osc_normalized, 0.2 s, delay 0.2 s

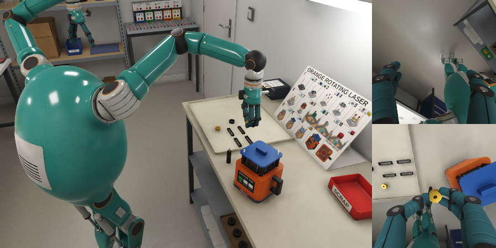R 339 -556 207, 0 0 -100, -68 -73 0, 16, tips 0 -16 145, 12 17 146, -12 16 146. L 300 300 391, 0 0 -100, 0 -100 0, 126, tips 0 75 145, 12 -74 147, -12 -74 147. Base. Camera -486 -869 772, 67 49 -55, 57 -82 -3

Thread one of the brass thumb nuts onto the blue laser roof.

[-0.141, -0.247, 0.008, 0.003, 0.004, 0.121, 0.98, 0.000, 0.000, 0.000, 0.000, 0.000, 0.000, 0.000, 0.000, 0.000, 0.000, 0.000, 0.000, 0.000, 0.000, 0.000, -1.00, 0.000, 0.000, 0.000, 0.000, 0.000, 0.000, 0.000, 0.000, 0.000, 0.000, 0.000, 0.000]
